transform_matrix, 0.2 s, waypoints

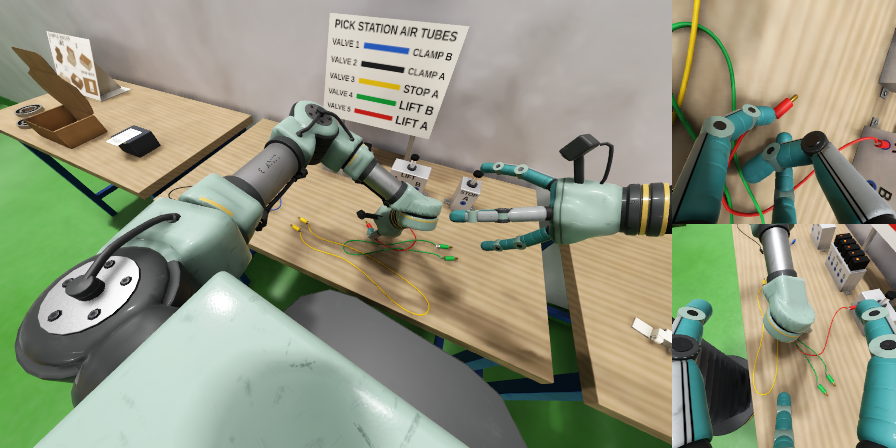R 436 -31 317, 9 81 -58, 83 -38 -40, 142, tips 0 -82 147, 71 41 147, -71 41 147. L 522 171 42, 28 47 -84, 43 72 55, 29, tips 0 -28 103, 17 -9 147, -17 -9 147. Base. Head 33 52. Camera 90 40 605, 52 33 -79, 54 -84 0
right matrix: 0.544 0.834 0.093 0.436 0.449 -0.384 0.807 -0.031 0.708 -0.397 -0.584 0.317; gripper: 0.142; thumb: 0.000 -0.082 0.147; index: 0.071 0.041 0.147; middle: -0.071 0.041 0.147
left matrix: -0.859 0.425 0.284 0.522 0.511 0.720 0.469 0.171 -0.005 0.548 -0.836 0.042; gripper: 0.029; thumb: 0.000 -0.028 0.103; index: 0.017 -0.009 0.147; middle: -0.017 -0.009 0.147
base: 0.000 0.000 0.000
head: 0.569 0.905

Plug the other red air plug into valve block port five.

right matrix: 0.543 0.834 0.094 0.436 0.450 -0.384 0.806 -0.031 0.709 -0.396 -0.584 0.317
left matrix: -0.863 0.425 0.274 0.528 0.505 0.725 0.468 0.180 0.000 0.542 -0.840 0.029; middle: -0.017 -0.009 0.146
